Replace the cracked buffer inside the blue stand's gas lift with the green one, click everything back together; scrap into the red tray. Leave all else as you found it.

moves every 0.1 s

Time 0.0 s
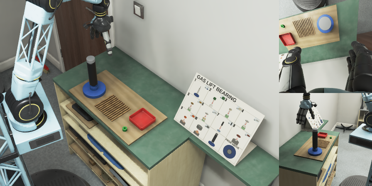C544 R451782643500600500455500589152t500408676i530590678m500590678r470590678e412658549

hold
Ri500503499r500503499
Ri500513494r500513494
Ri500520490r500520490
Ri500528482r500528482
Ri500522485r500522485
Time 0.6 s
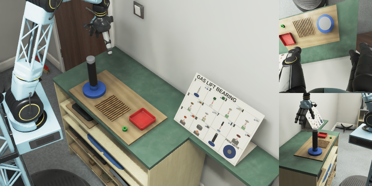C544 R451782643500600500455500589152t500407676i530613666m500590678r470613666e412658549

Ri500515489r500515489
Ri500508494r500508494
hold
hold
R499498499t500504500m500497500
R497496498t500507500m500493500
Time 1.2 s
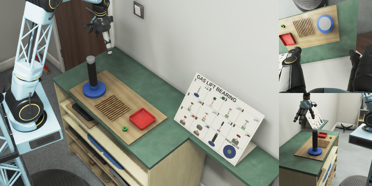C544 R451782643500600500455500589152t500409676i530623658m500588678r470623658e412658549

R493496496t500510500m500490500
R490497495t500511500m500489500
R491499495500504500500t500510499m500490499
R493500496500510500500t500508499m500490499
R494500496500514500500t500506499m500490499
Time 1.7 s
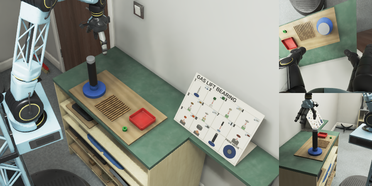C544 R447781641500600501461500592126t500423676i530623658m500573678r470623658e408657547

R493500496500516500500t500506500m500489500
R493501496500518500500t500507500m500489500
R494501497500518500500t500508500m500488500
R495501497500518500500t500508500m500488500
R494501496500518500500t500509500m500488500
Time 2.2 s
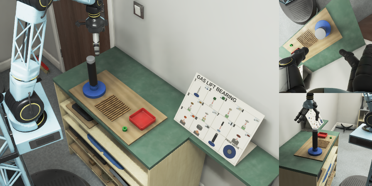C544 R443782639500600501497499600098t500433676i530623658m500555678r470623658e404655546

R494501496500518500500t500509500m500488498
R495501497500518500500t500509500m500488492
R494501497500517501500t500509500m500495497
R494502497500517501500t500509500m500496495
R494502496500518500500t500509500
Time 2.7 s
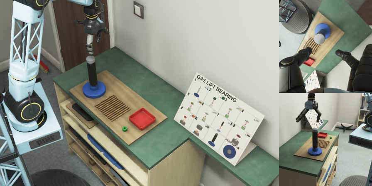C544 R440782637500600501531500595073t500445676i530623658m500542672r470623658e401654545

R494502496500518500500t500510497m500498497
R494501497500518500500t500511492
R495501497499518500500t500503500i500501499m500495498r500501499
R495502496499518500500t500510501i500498502m500484496r500498502
R494503496500517500500t500501497i500501498m500501500r500501498
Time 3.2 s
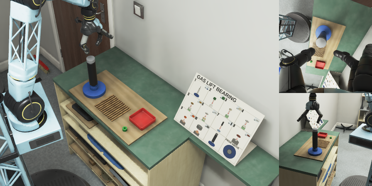C544 R437783635500600500561500579052t500456674i530622659m500532668r470622659e398654545

R494503496500516500500t500506497i500501499m500497499r500501499
R494503497500514500500t500509496i500498501m500492498r500498501
R494504497500509500500t500498496i500503497m500506501r500503497
R494505496t500497497i500505496r500505496
R495505497t500494498i500503497r500503497
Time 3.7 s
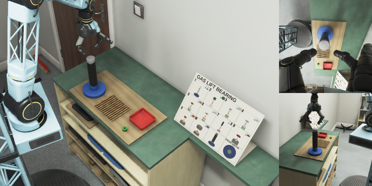C544 R434786633500600500574500567055t500460668i530621661m500538669r470621661e396653544

R497504499i500505496r500505496
R498503499i500503497r500503497
hold
hold
hold
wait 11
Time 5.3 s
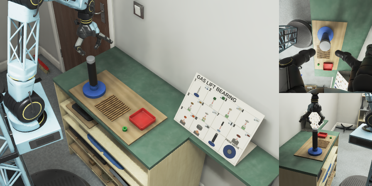C544 R433787633500600500574500568060t500457668i530624657m500541670r470624657e396653544

R500497500
R500495500
R501497500
R502500499
R502504499
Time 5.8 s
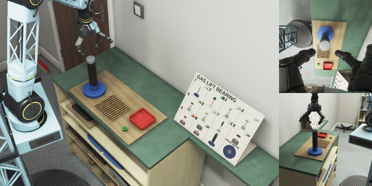C544 R434786633500600500574500568060t500457668i530624657m500541670r470624657e396653544

R500505499
R500505500
R500504500
hold
hold
hold
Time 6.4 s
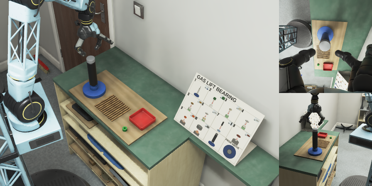C544 R434788633500600500574500568060t500457668i530624657m500541670r470624657e397653545

hold
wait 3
R500517500t500504494m500497495
R500533500t500506491m500495492
R501535500t500505492
R500525500m500496495
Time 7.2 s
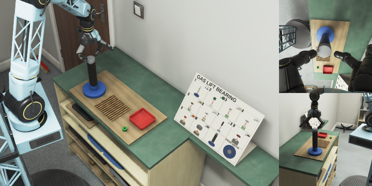C544 R434799633500600499574501568050t500462661i530625657m500536663r470625657e401656550

R499516499m500495497
R500510499t500500501
R501505500t500495507m500496499
Rm500495500
Rm500495500
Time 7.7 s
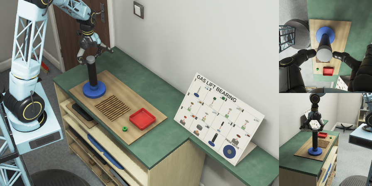C544 R434804633500600500574500568048t500459664i530625657m500530660r470625657e404657553

Rt500505498i500499501m500496498r500499501
Rt500514492i500494505m500487494r500494505
Rt500520489i500493506m500479489r500493506
Rt500518491i500492506m500477489r500492506
Rt500516492i500492506m500476489r500492506
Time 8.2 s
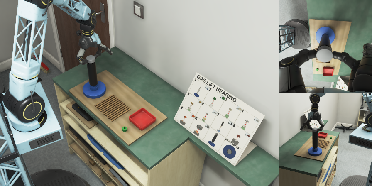C544 R434804633500600500574500568041t500464660i530617663m500529658r470617663e403657553

Rt500516492i500492506r500492506
Rt500515493i500492505r500492505
Ri500492505r500492505
Ri500492505r500492505
R500499500i500492505m500476489r500492505
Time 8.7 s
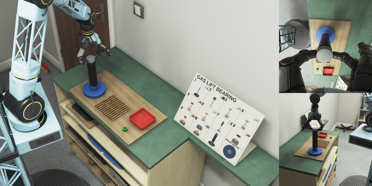C544 R434804633500600500574500568041t500464659i530605671m500529658r470605671e403657553

R500496500i500492505r500492505
R500492500t500515494i500492504r500492504
R500489500
R500487500
R500486500i500497501r500497501
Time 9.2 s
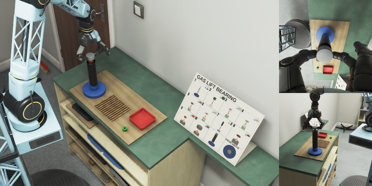C544 R434798633500600500574500568041t500464659i530596676m500529658r470596676e401656550

R501485500
R506485502
R513487503
R526493507
R537501510500500500500m500475488
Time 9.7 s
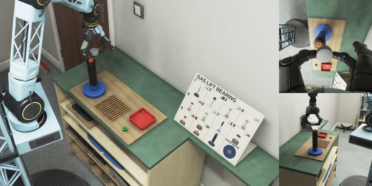C544 R442792635500600500574500568041t500464659i530594676m500529658r470594676e402655549

R542514511
R541525511501500499500
R536533510
R531539508501500498500
R525544507
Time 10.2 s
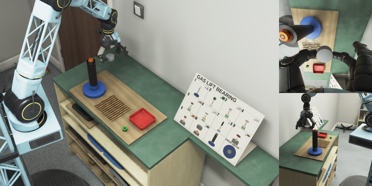C544 R462809641501600500574499568041t500464659i530594676m500529658r470594676e418664560

R519548506502500499500
R516549504
R513550503502500498500
R509551503
R506552502t500514495m500475487
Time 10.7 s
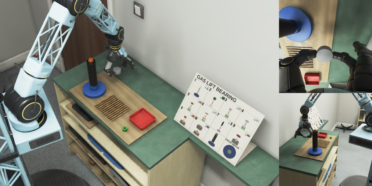C544 R469836643502600502574497568041t500464659i530594676m500529658r470594676e432677574

R504551501501500498500
R502549500
R499540500e513522518
R500530500501500499500
R499520500
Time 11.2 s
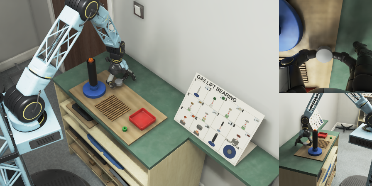C544 R471857643503600503574496567041t500463659i530594676m500528657r470594676e440690585

R499513500
R499508499
R500505499
hold
hold
R500501500t500512496m500481491
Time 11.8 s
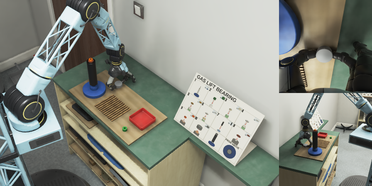C544 R470861643504600503574495568041t500463659i530594676m500528657r470594676e440693587

Rt500504499m500493498
R500501500t500500501m500499500
Rm500500501
Rt500499502m500500499
Rt500499502m500499499
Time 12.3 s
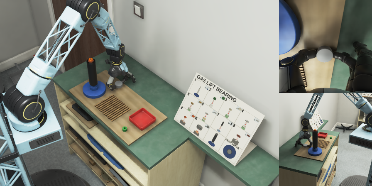C544 R470861643504600503574495568044t500463660i530594676m500531659r470594676e441693587

R499498500t500496507m500501499
R499492500t500494508m500501500
R499479499t500494506m500501500
R500467499t500497502i500504498m500502502r500504498
R500459499i500515492m500504506r500515492
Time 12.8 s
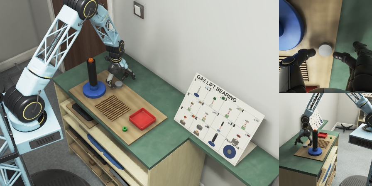C544 R470852643504600503574495567051t500457667i530595676m500532658r470595676e438687583

R499455500t500501498i500520489m500505506r500520489
R496451499500500501500t500503495i500520488r500520488
R493448498499500502500t500503496i500516489r500516489
R490447497i500511491r500511491
R486447497
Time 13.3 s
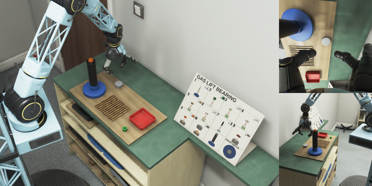C544 R467826642503600503574496568053t500460663i530621660m500537664r470621660e428673569

R482449495498500501500i500504497r500504497
R477451493498500502500
R472454493
R468457491
R462463490498500502500
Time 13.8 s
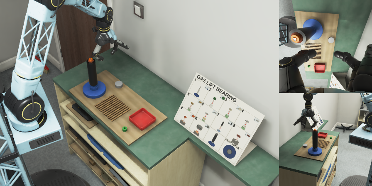C544 R456802639502600502574497568053t500460663i530625657m500537664r470625657e411660555

R458471489
R462482489
R467492491
R478500494
R487504497
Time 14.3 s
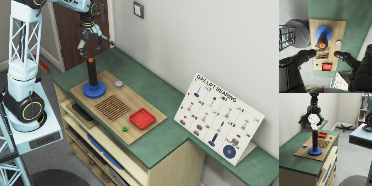C544 R436791633501600501574499568053t500460663i530625657m500537664r470625657e398654547

R494505498
R498504499
R499503500
hold
hold
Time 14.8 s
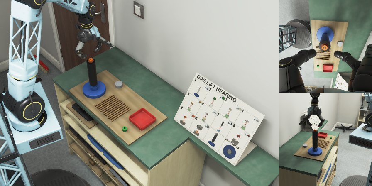C544 R434793633500600500574500568053t500460663i530625657m500537664r470625657e398654547

hold
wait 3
R500507500t500503495m500497495
R500514500t500507495m500493495
R500517500t500510496m500491497
R500515499t500500501m500499500
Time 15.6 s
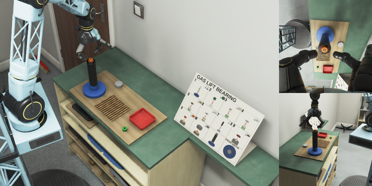C544 R434798633500600500574500568042t500466658i530625657m500531660r470625657e401655550

R500512499t500504498i500496503m500492496r500496503
R500509500t500496500i500500499m500498500r500500499
R500507500t500501499i500501499m500496500r500501499
R500505500t500503501
R500503500t500504499i500501500m500497499r500501500
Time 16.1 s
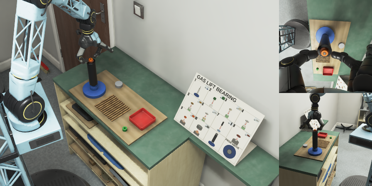C544 R434802633500600500574500568037t500466657i530624657m500527660r470624657e403657552

Rt500510497i500495505m500488495r500495505
Rt500503500i500499500m500500501r500499500
R500500499t500503500i500499500m500497500r500499500
Rt500499502i500503497m500506503r500503497
Rt500499501m500504501
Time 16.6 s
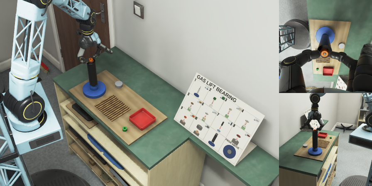C544 R434803633500600500574500568026t500473657i530620661m500522659r470620661e403657552

Ri500505496r500505496
R500501500i500505496r500505496
R500503500
R500504500i500501499r500501499
R500503500i500501499r500501499
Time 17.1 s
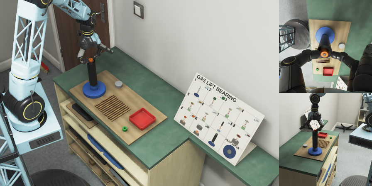C544 R434804633500600500574500568030t500472658i530624658m500526660r470624658e403657553

R500503500
R500503500r500502498
R500500500i500502498
hold
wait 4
R500496499t500502500i500502498m500498500r500502498
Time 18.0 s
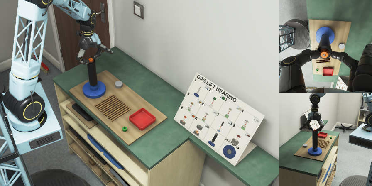C544 R434804633500600500574500568031t500472658i530623659m500526660r470623659e404657553

R500492499t500505500m500495500
R500492500
R500495500t500504500m500495500
Rt500503500m500495500
Rt500503500
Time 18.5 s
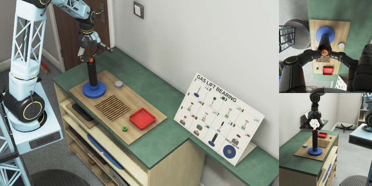C544 R434802633500600500574500568020t500477658i530622660m500520660r470622660e402656551

Rt500503500m500495500
Rt500504500m500495500
Rt500499500
Rm500499500
Rt500502498i500502498m500497498r500502498
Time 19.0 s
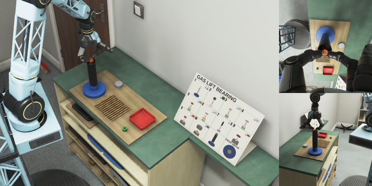C544 R434802633500600500574500568014t500478658i530622660m500515660r470622660e402656551

Rt500504498i500499501m500495497r500499501
Rt500506497i500495504m500493496r500495504
Ri500492506r500492506
Ri500491507m500492496r500491507
Ri500492506r500492506
Rt500508497i500492505m500489495r500492505
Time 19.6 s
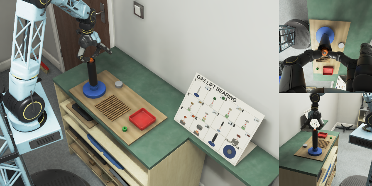C544 R434802633500600500574500568014t500478658i530612667m500515660r470612667e402656552

Rt500513493i500499501m500481489r500499501
Rt500518490i500499500m500474483r500499500
Ri500497502m500473482r500497502
Rt500519489i500498501m500472481r500498501
hold
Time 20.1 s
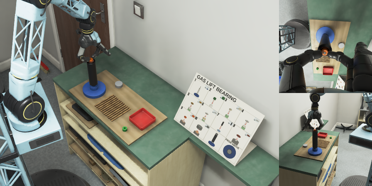C544 R434802633500600500574500568014t500478659i530603673m500515660r470603673e402656551

Ri500505497r500505497
hold
hold
R500499500
R500497500
R500496500
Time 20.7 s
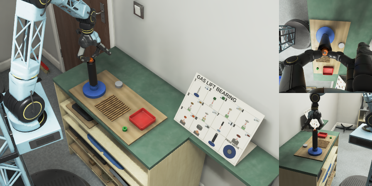C544 R434801633500600500574500568013t500479659i530608670m500515661r470608670e402656551

R500495500
R500494500
R500496500
R501499500
R501499500
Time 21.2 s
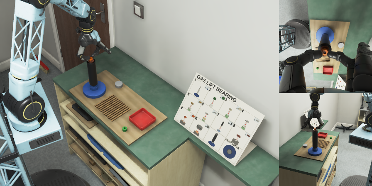C544 R434800633500600500574500568013t500479659i530608670m500515661r470608670e401656551

R500498500
hold
R500499500
R500499500
R500498499
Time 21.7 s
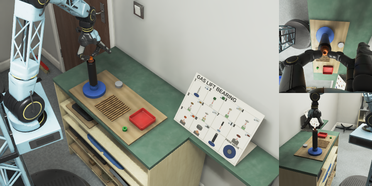C544 R434799633500600500574500568013t500479659i530608670m500515661r470608670e401656550

hold
R500499500
R500499500
R500498500
R500497499
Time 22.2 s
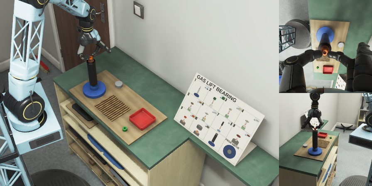C544 R434798633500600500574500568013t500479659i530608670m500515661r470608670e401655550

R500495500
R500494500
R500495500
hold
hold
hold
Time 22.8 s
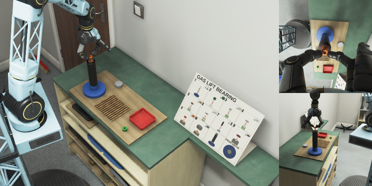C544 R434796633500600500574500568013t500479659i530608670m500515661r470608670e400655549

R500498500t500516490i500499500m500476485r500499500
R501495501t500513492m500480488
R503492507t500512493m500483490
R506493514t500510493i500496502m500485491r500496502
R511502526t500509494i500494503m500486492r500494503
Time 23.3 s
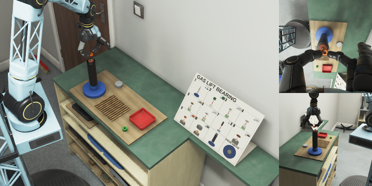C544 R435793636500600500574500568013t500479659i530606671m500515661r470606671e400655550

R515513535i500493504m500487493r500493504
R516526539t500508495i500494503m500488493r500494503
R514534537i500495502m500489493r500495502
R513540533m500489494
R511544530t500507496i500497501r500497501
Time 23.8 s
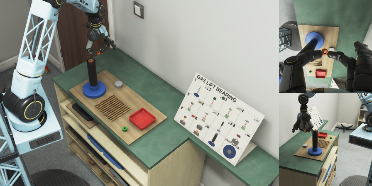C544 R442805653500600499574501568013t500479659i530597675m500515661r470597675e414667569

R510548525502500499500i500498501r500498501
R508550520m500490494
R506551515
R505552512
R503553509
